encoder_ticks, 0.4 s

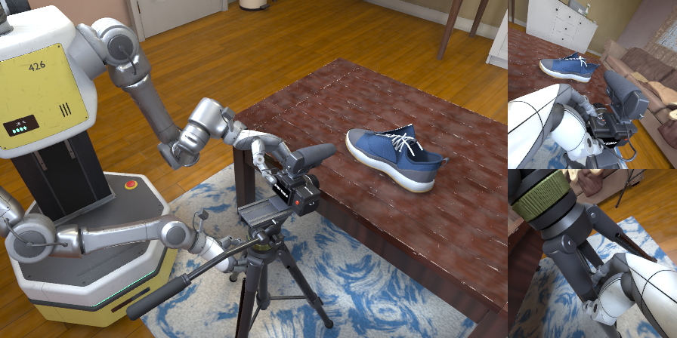R joints 33 -8 -73 62 -4 -33 132, 503 324 378, -11 86 -50, 93 -10 -36, 21, tips 16 35 133, 24 72 136, 6 72 135, -11 67 132. L joints 6 13 1 133 -20 -88 109, 552 407 664, 86 -14 -49, -7 -98 16, 35, tips 14 -24 134, 25 -75 135, 6 -76 135, -11 -76 131. Torso joints 392. Camera 1073 -52 1331, -59 43 -68, 60 80 -2
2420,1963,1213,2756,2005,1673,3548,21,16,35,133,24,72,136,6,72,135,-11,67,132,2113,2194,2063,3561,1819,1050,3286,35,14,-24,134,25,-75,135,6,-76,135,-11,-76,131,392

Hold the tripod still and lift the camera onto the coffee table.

2418,1960,1214,2754,2004,1674,3550,7,17,51,128,23,57,131,6,64,133,-11,62,130,2137,2202,2073,3575,1831,1015,3272,18,24,-85,99,21,-38,119,5,-54,127,-11,-66,129,392
